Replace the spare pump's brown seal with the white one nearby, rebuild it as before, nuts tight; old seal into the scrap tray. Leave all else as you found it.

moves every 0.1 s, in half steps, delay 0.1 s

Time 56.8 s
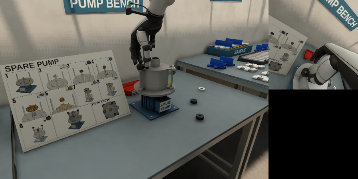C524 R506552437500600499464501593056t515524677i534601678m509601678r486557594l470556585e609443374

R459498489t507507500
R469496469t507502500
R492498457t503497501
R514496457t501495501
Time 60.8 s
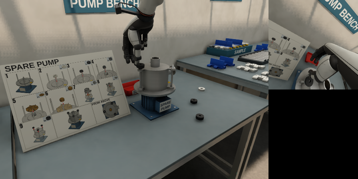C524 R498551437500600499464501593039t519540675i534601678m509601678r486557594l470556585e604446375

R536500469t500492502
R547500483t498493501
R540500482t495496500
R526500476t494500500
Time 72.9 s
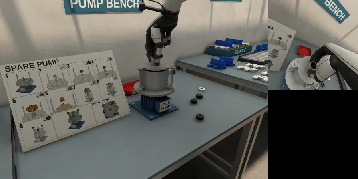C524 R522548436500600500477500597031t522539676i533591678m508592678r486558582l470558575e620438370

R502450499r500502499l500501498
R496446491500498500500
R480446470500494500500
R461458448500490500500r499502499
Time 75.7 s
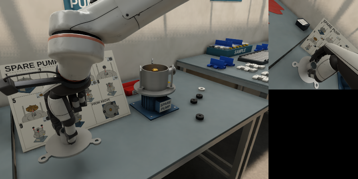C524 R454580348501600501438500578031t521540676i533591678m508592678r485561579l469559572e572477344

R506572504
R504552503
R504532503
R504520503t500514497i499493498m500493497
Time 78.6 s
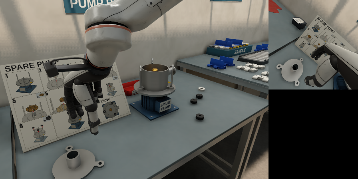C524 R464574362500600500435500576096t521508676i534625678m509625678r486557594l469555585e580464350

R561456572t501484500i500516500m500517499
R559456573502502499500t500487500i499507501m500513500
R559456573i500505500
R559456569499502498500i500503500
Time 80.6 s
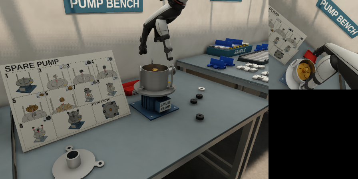C524 R522544436500600499440500580136t521487676i534646678m509646678r486557594l469555585e629436368

R503510496
hold
hold
R502508499
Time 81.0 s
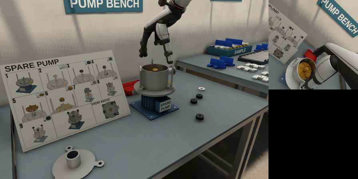C524 R522546436500600500440500580136t521487676i534646678m509646678r486557594l469555585e628436369

R503518501
R503536501
R501548502
R502552499
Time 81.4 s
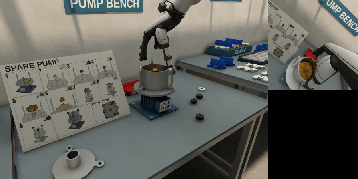C524 R522552436500600500440500580136t521487676i534646678m509646678r486557594l469555585e626436370

R502548499
R502534499
R504524498
hold
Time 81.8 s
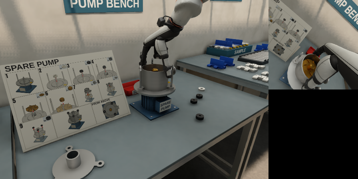C524 R522561436500600500440500580136t521487676i534646678m509646678r486557594l469555585e621438372

R502502499
hold
R503498501t500505501i500497500m500498500
Rt500511501i500492500m500493500
Rt500513501i500488500m500489500
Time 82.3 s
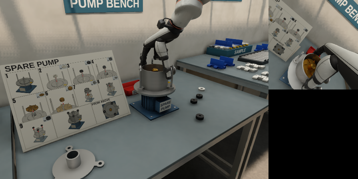C524 R522562436500600500440500580136t521488676i534645678m509646678r486557594l469555585e621439373

Rt500511500i500489500m500489500
Rt500504500i500496500m500489500
R502498499t500503501m499500500r500500499
Rt501516502i499492501m500496500r500500496l501501497
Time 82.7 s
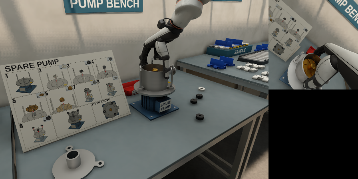C524 R522562436500600500440500580115t521498677i534635678m509634678r486557594l469555585e621439373

Rt501530502i499486502m500491500l501501496
Rt501532501i499484502m500487500r500500496
Rt501532500i499482501m500486499r500500496l501501496
Rm500485499r500500496
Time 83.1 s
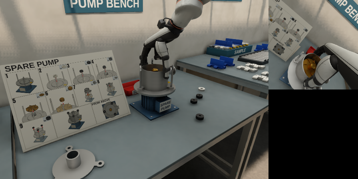C524 R522562436500600500440500580113t521501678i534635678m509635678r486557589l470556581e621438373

Rr500501496l501501497
Rm500486499r500501496l500501497
R502496499
R502488499r499501496l500501497
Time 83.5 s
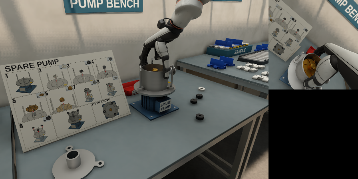C524 R522562436500600500440500580112t521501677i534634678m509634678r486558585l470558576e621438373

R503474501
R503454501r499501497l500501497
R502442499
R502434499r500502498
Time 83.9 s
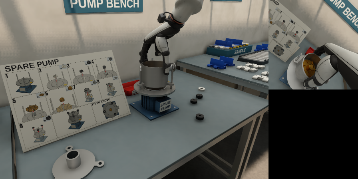C524 R522556436500600500440500580112t521501677i534634678m509634678r486559581l469559573e623438372

R500434500
R501434502
R502438499
R502438499
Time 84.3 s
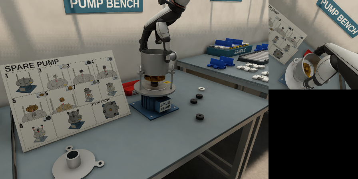C524 R522543436500600500440500580112t521501677i534634678m509634678r486560580l469559572e629436368

R501436497
R495438485
R486444467
R474462439
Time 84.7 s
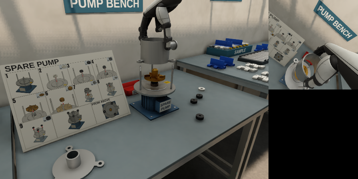C524 R521531434500600500440499580112t521501677i534634678m509634678r486560580l469559572e633435366

R463478413
R458486403
R456488403
R457490405
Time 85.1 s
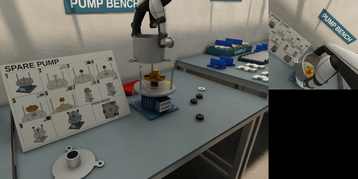C524 R513527416500600501440499580112t521501677i534634678m509634678r486560580l469559572e633435363

R456490403
R459500404
R460514406
R467540420
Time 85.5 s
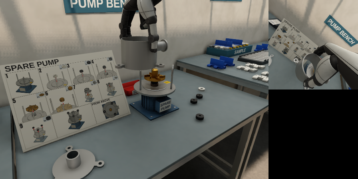C524 R503527395500600501440499580112t521501677i534634678m509634678r486560580l469559572e628435361

R472564436
R484588459
R494598479498498501500
R502602495
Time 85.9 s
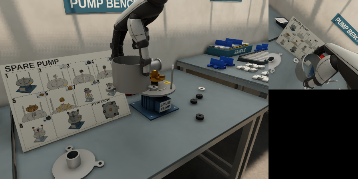C524 R498543382501600500440500580112t521501677i534634678m509634678r486560580l469559572e618438359

R503604501
R504604503
R504602503
R505602502
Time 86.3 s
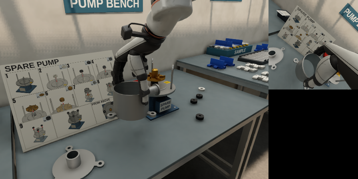C524 R497566382501600500439501579112t521501677i534634678m509634678r486560580l469559572e608442358

R505596502
R505578502
R505556502
R503536501
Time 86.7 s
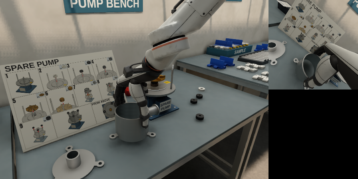C524 R497585382501600500439501579112t521501677i534634678m509634678r486560580l469559572e597449359

R503524501t502523501i498487502m500490500
R503510501t501508501i499496501m500496500
Rt500499500i500501500m500501500
Rt499499500m500501500
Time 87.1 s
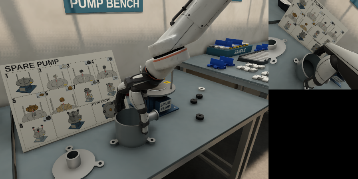C524 R497590382500600500439500579114t522500677i534635678m509635678r486560580l469559572e593451359

Rt499498500i500502500m500502500
Rt499498500i500502500m500502500
Rt500494500i500507500m500506500r500499502l500499502
Rt500493500m500507500r500496504l500499504
Rr500498508l500498504
Rt500498499r500499506l501498508
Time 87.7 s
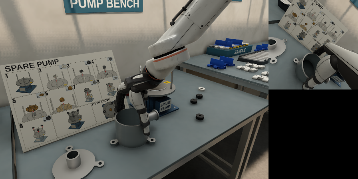C524 R498590382500600500439500579131t521491677i534643678m509643678r486558583l469558575e593451359

Rt500499500r500500504
Rr500500503l500500504
Rr500500503l500500502
Rr500500503l501500502
